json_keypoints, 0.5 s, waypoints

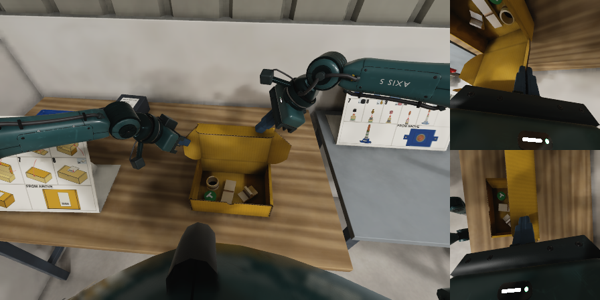R 523 -146 257, 23 46 -86, 97 -7 23, 0. L 558 62 193, 41 -50 -76, 77 64 0, 2. Base. Head -6 48. Camera 106 -8 643, 67 -7 -74, -10 -99 0
{"right": {"points": [495.9, -201.3, 359.7, 513.7, -145.7, 254.4, 533.2, -147.0, 258.9]}, "left": {"points": [508.5, 122.0, 284.3, 566.6, 68.7, 193.1, 549.8, 54.7, 193.2]}, "base": [0.0, 0.0, 0.000], "head": [-0.104, 0.836]}

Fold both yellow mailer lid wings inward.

{"right": {"points": [503.6, -205.0, 282.4, 520.1, -150.3, 176.3, 539.6, -151.6, 180.6]}, "left": {"points": [511.0, 121.6, 284.3, 568.0, 69.1, 192.1, 552.8, 56.1, 192.3]}, "base": [0.1, 0.1, 0.000]}
